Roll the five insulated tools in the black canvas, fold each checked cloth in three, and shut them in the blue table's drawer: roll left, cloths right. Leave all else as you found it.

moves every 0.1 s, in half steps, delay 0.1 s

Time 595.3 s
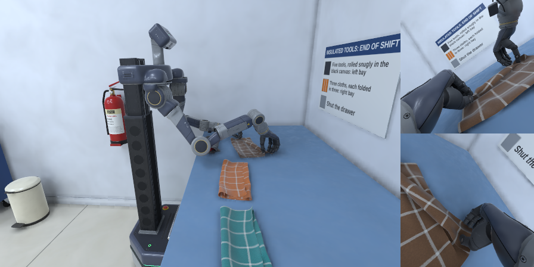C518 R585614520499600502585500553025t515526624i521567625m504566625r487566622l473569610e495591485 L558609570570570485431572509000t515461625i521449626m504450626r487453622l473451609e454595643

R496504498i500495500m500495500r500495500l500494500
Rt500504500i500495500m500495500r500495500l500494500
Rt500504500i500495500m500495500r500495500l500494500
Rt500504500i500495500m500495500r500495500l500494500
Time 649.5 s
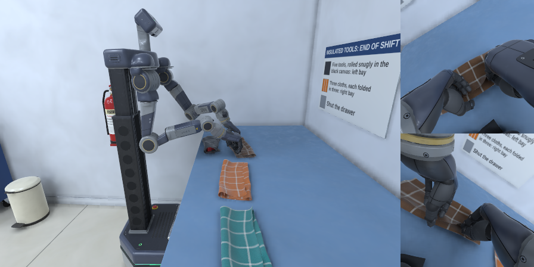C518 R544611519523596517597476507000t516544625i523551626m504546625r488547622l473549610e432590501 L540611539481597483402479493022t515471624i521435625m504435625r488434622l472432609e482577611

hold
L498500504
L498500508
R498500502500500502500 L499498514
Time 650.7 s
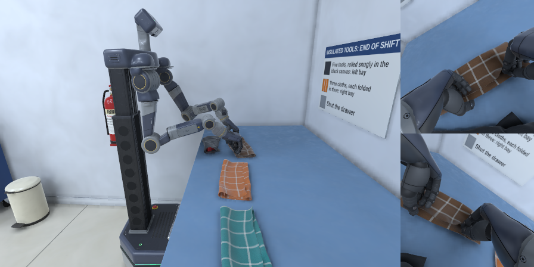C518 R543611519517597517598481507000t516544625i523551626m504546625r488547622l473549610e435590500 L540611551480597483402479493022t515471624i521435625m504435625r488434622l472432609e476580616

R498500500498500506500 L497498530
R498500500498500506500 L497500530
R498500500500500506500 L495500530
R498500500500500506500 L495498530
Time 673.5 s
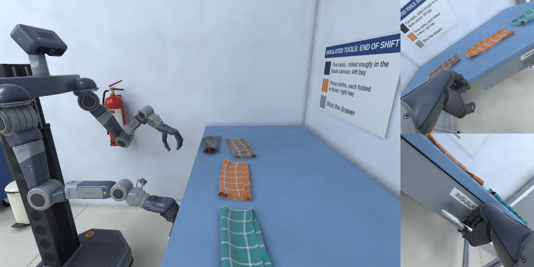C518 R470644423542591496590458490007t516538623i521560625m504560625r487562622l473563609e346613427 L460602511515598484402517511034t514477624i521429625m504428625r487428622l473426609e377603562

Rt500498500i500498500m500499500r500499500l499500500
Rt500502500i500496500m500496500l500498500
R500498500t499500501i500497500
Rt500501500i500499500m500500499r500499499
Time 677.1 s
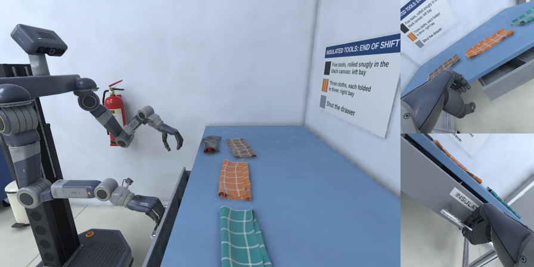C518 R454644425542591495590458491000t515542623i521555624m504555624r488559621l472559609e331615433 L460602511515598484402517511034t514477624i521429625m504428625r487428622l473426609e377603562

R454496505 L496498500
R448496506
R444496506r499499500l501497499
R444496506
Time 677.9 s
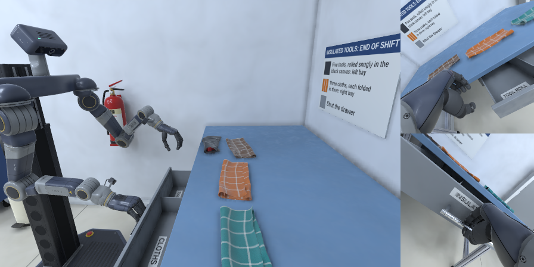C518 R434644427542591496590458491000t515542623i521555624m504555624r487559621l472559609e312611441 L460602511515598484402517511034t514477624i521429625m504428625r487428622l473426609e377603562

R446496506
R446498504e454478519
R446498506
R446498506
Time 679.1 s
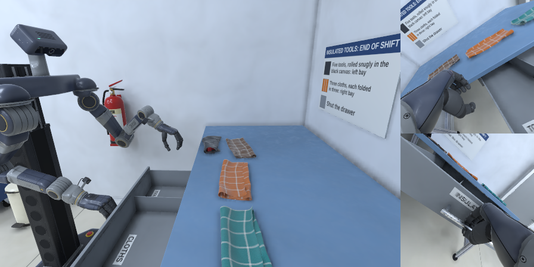C518 R406644430542591496590458491000t516543623i521555624m504555624r488559621l473560609e285596445 L460602511515598484402517511034t514477624i521429625m504428625r487428622l473426609e377603562

hold
hold
R496498500
R492498501
R486496502
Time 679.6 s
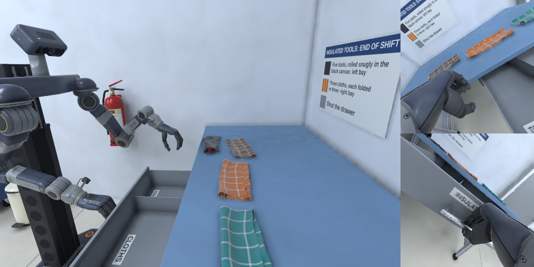C518 R405644430542591496590458490000t516543623i521555625m504555624r488559621l472560609e284596445 L460602511515598484402517511034t514477624i521429625m504428625r487428622l473426609e377603562

R480496502
R476496503
R474496503
R474496503
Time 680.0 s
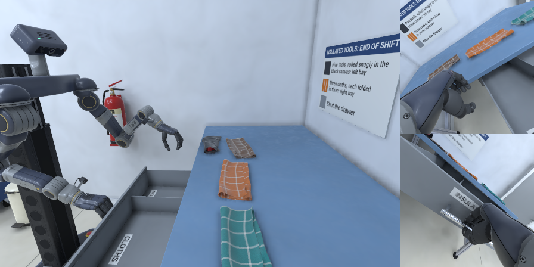C518 R401644430542591496590458490000t516543623i521555625m504555624r488559621l472560609e282593444 L460602511515598484402517511034t514477624i521429625m504428625r487428622l473426609e377603562

R474496503
R474496503
R472496503
R472496503
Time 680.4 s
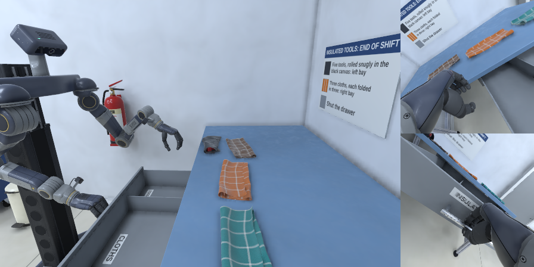C518 R396644431542591496590458490000t516543623i521556625m504555624r488559621l472560609e277589443 L460602511515598484402517511034t514477624i521429625m504428625r487428622l473426609e377603562

R472496503
R474496503
R474496503
R476498503
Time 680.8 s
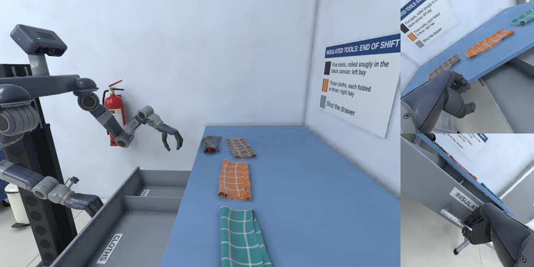C518 R391644431542591496590458490000t516543623i521555625m504555624r488559621l472560609e273585442 L460602511515598484402517511034t514477624i521429625m504428625r487428622l473426609e377603562

R480498502
R484496502
R488498501
hold
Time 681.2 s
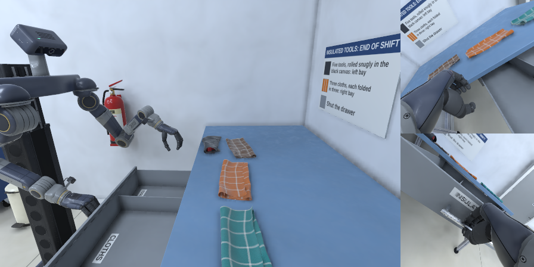C518 R388644432542591496590458490000t516543623i521555624m504555624r488559621l472560609e271581441 L460602511515598484402517511034t514477624i521429625m504428625r487428622l473426609e377603562

hold
R494496501
R492496501
R488498501
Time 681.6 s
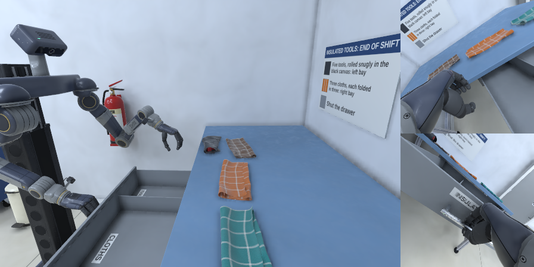C518 R387644432542591496590458490000t516543623i521555625m504555624r488559621l472560609e270580441 L460602511515598484402517511034t514477624i521429625m504428625r487428622l473426609e377603562

R486498502
R482496502
R480496502
R480498502
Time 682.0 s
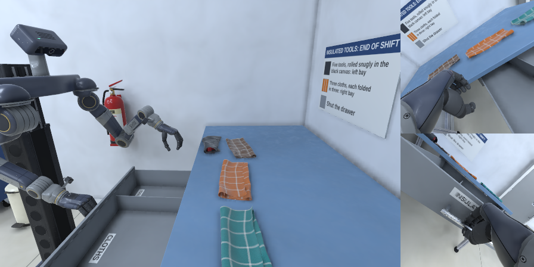C518 R385644432542591496590458490000t516543623i521555625m504555624r488559621l472560609e269578441 L460602511515598484402517511034t514477624i521429625m504428625r487428622l473426609e377603562

R480498502
R480496502
R482498502
R488498501
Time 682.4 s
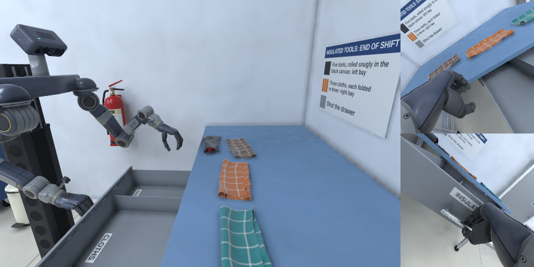C518 R381644432542591496590458490000t516543623i521555624m504555624r488559621l472560609e267575440 L460602511515598484402517511034t514477624i521429625m504428625r487428622l473426609e377603562

R492498501
Rt501516493i500489496r499499500
hold
hold
R494496501
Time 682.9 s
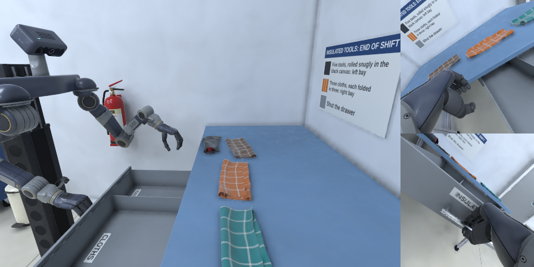C518 R380644432542591496590458490000t516543623i522555625m504555624r487559621l473560609e266574439 L460602511515598484402517511034t514477624i521429625m504428625r487428622l473426609e377603562

R492496501500500502500
R492498501
R490498501500500504500
R486498502501500506500
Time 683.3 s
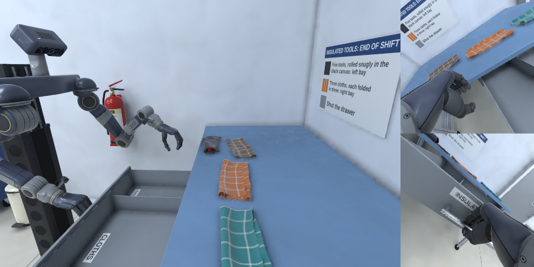C518 R379644432541591495591459490000t516543623i522555625m504555624r487559622l473560609e266573439 L460602511515598484402517511034t514477624i521429625m504428625r487428622l473426609e377603562

R486498502501500506500
R486498502501500506500
R486498502501500508500
R486498502i498488495m501495498r501498499
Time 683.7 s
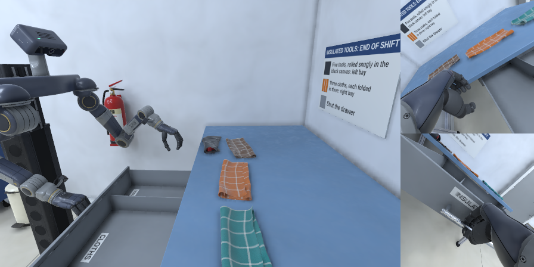C518 R377644433537593496592463491000t516543623i522555625m504555624r486559622l473560609e265571441 L460602511515598484402517511034t514477624i521429625m504428625r487428622l473426609e377603562

R488498501503500506500
R490498501
Rm500497499l500498500
hold
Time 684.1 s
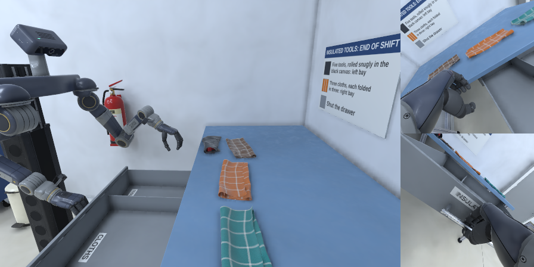C518 R375644433533594497594467490000t516543623i521555625m504554624r487559621l473560609e265570441 L460602511515598484402517511034t514477624i521429625m504428625r487428622l473426609e377603562

R496498500
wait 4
Rt500508497i500494498m500498499r500499500
Rt500499500i500499500m500499500r500499500l500500501
Rt500499500i500501500m500502500r500502500l500502500
R494500501t500498500i500503500m500503500r500503500
Rt500498500m500503500r500503500l500502500
Rl500502500
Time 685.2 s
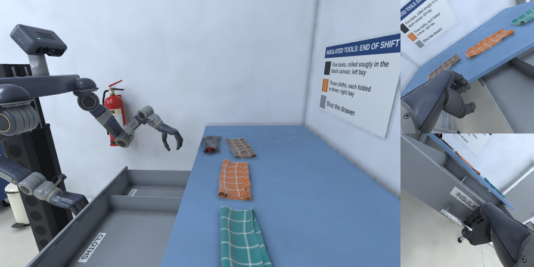C518 R375644433533594497594467490001t515541623i521558625m504557625r487561621l472562610e265569441 L460602511515598484402517511034t514477624i521429625m504428625r487428622l473426609e377603562

hold
Rm500500499r500498500l500501499
Rt500495500i499504499m500505499r500501500l500503500
Rt500493501i499505500m500506500
Rt500493501
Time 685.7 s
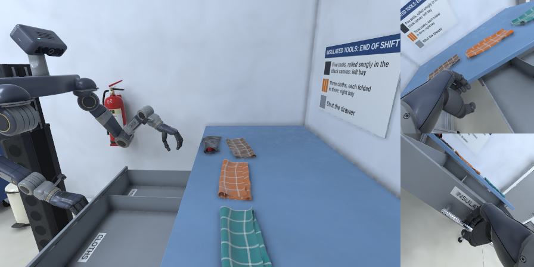C518 R375644433533594497594467490007t515538623i521560625m504560624r487562622l473565609e264569441 L460602511515598484402517511034t514477624i521429625m504428625r487428622l473426609e377603562

Ri500501501m500501501
Rt500495500i501502500m500503500r500504500l500503500
R496498500t500496500m500502500
Ri500502500m500502500
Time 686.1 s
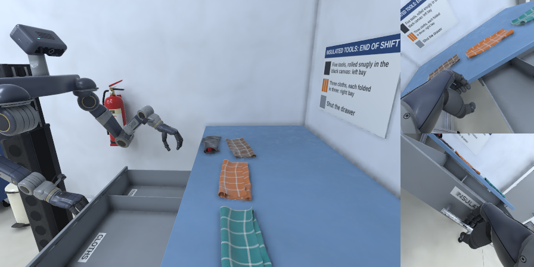C518 R374644433533594497594467490019t515531624i521564625m504564625r487564622l473567610e264569441 L460602511515598484402517511034t514477624i521429625m504428625r487428622l473426609e377603562

hold
Rt500497500i500503500m500503500r500502500l500502500
Ri500502500
Rt500497500i500502500m500503500r500502500l500502500
hold
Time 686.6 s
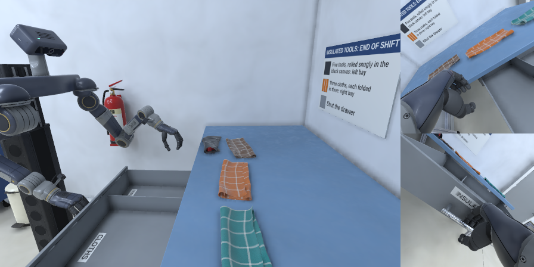C518 R374644433533594497594467490026t515526624i521568625m504567625r487568622l473570610e264569441 L460602511515598484402517511034t514477624i521429625m504428625r487428622l473426609e377603562

Ri500501500m500503501
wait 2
R500496498 L498494500
R500484498m500502500e501486506 L498484500e500484500
R500468500e501470508 L500468498e500468500
